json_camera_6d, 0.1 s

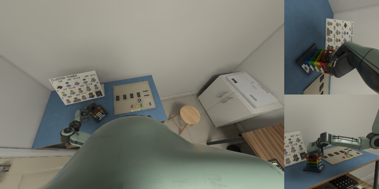R -443 169 820, 46 -10 88, -76 -55 34, 5, tips 18 38 148, 21 71 149, 8 54 76, -13 52 68. Base. Camera 941, 0 -53 -85
{"arm": {"position": [-0.443, 0.169, 0.820], "rotation": [-0.454, 0.827, 0.332, -0.761, -0.553, 0.338], "gripper": 0.005, "thumb": [0.018, 0.038, 0.148], "index": [0.021, 0.071, 0.149], "middle": [0.008, 0.054, 0.076], "ring": [-0.013, 0.052, 0.068]}, "base": [0.000, 0.000, 0.000]}

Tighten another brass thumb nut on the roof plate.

{"arm": {"position": [-0.442, 0.169, 0.820], "rotation": [-0.453, 0.827, 0.331, -0.761, -0.553, 0.340], "gripper": 0.006, "thumb": [0.019, 0.037, 0.148], "index": [0.021, 0.072, 0.149], "middle": [0.008, 0.053, 0.077], "ring": [-0.013, 0.051, 0.068]}, "base": [0.000, 0.000, 0.000]}
